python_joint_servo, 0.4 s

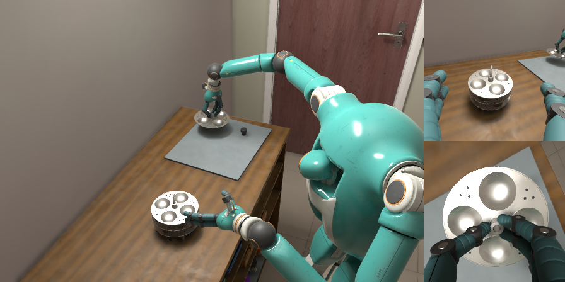R joints 10 93 -18 67 -86 69 -47, 333 -728 103, 7 -14 -99, -89 -46 0, 10, tips 0 -13 145, 12 12 146, -12 14 147. L joints 35 30 -26 116 -122 44 -102, 487 -24 220, 47 -85 -25, -87 -49 1, 126, tips 0 75 145, 12 -74 147, -12 -74 147. Torso joints 480. Base. Camera 627 840 1091, -15 -80 -58, -98 20 -3
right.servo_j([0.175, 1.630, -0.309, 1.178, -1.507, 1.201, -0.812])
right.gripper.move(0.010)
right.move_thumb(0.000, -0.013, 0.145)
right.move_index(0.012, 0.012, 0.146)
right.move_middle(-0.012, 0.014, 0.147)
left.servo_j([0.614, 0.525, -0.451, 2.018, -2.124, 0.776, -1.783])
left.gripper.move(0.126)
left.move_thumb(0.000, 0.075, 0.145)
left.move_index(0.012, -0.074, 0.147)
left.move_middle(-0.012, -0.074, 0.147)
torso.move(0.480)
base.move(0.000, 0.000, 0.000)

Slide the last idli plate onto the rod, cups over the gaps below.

right.servo_j([0.361, 1.599, -0.356, 1.357, -1.610, 1.305, -0.799])
right.gripper.move(0.000)
right.move_thumb(0.000, -0.002, 0.140)
right.move_index(0.012, 0.005, 0.143)
right.move_middle(-0.012, 0.003, 0.143)
left.servo_j([0.614, 0.525, -0.451, 2.018, -2.123, 0.775, -1.784])
